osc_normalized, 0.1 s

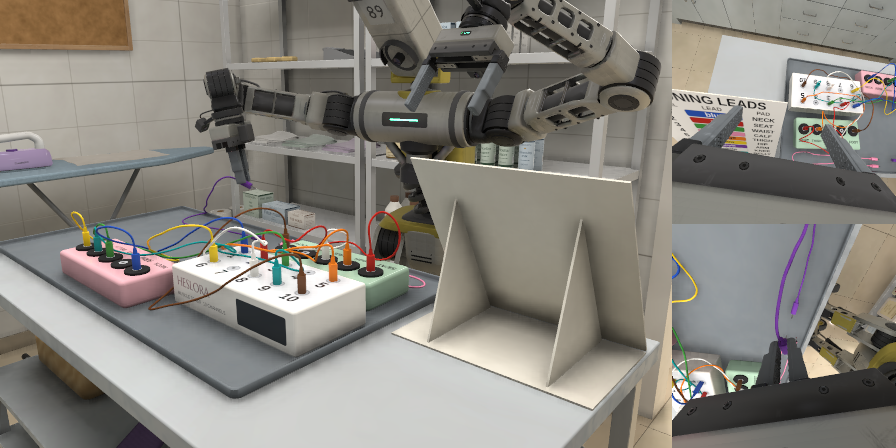R 382 -260 159, -6 19 -98, -95 -30 0, 11. L 503 283 339, 60 -16 -79, -25 -97 0, 110. Base. Camera 1294 659 388, -78 -57 -26, -58 81 -2

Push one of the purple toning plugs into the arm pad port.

[0.118, 0.009, 0.047, -0.100, -0.044, 0.119, 1.00, 0.000, 0.000, 0.000, 0.000, 0.000, 0.000, -1.00, 0.000, 0.000, 0.000]
